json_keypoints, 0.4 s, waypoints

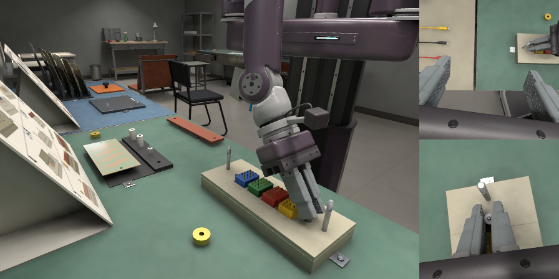R 379 156 59, 16 58 -80, 96 -27 0, 12. L 302 379 351, 53 -23 -82, -40 -92 0, 94. Base. Camera 749 232 324, -73 -56 -39, -62 79 2
{"right": {"points": [359.4, 86.6, 155.1, 362.9, 160.5, 59.2, 394.2, 151.9, 59.2]}, "left": {"points": [237.8, 406.7, 449.2, 278.7, 327.0, 351.1, 324.4, 431.5, 351.6]}, "base": [0.0, 0.0, 0.000]}

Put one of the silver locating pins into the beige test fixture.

{"right": {"points": [360.0, 87.0, 154.2, 349.3, 165.0, 58.4, 409.4, 148.3, 58.5]}, "left": {"points": [237.3, 406.0, 449.5, 278.3, 326.4, 351.3, 324.0, 430.9, 352.0]}, "base": [0.3, -0.1, 0.001]}
